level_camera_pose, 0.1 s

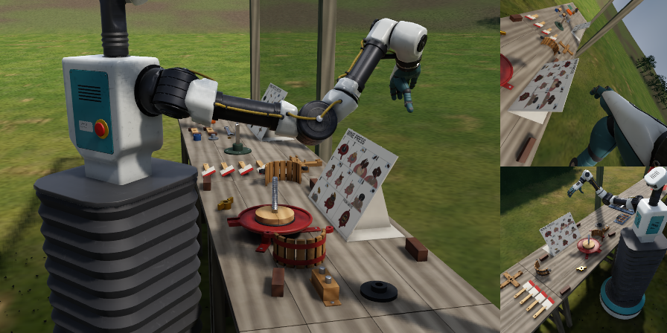R 418 258 1466, 21 98 3, 3 -4 100, 96, tips 15 -36 106, 21 130 107, 4 130 108, -13 131 104, -30 124 85. Base. Camera 684, 0 28 96, 100 1 0
R605565616521598503503496600096t500500500i500500500m500500500r500500500l500500500 B500500500

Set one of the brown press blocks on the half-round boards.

R605571616521598503503496600096m500499500l500501499
